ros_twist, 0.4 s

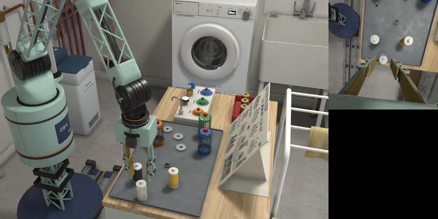R 666 -337 130, 0 2 -100, 100 -1 0, 58. Base. Camera 1035 -1215 1035, -25 79 -55, 96 29 -2

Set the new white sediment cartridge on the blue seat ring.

twist: {linear: {x: -0.001, y: -0.003, z: -0.005}, angular: {x: 0.00, y: 0.00, z: 0.00}}
gripper: {position: 0.058}
cmd_vel: {linear: {x: 0.000, y: 0.000}, angular: {z: 0.000}}
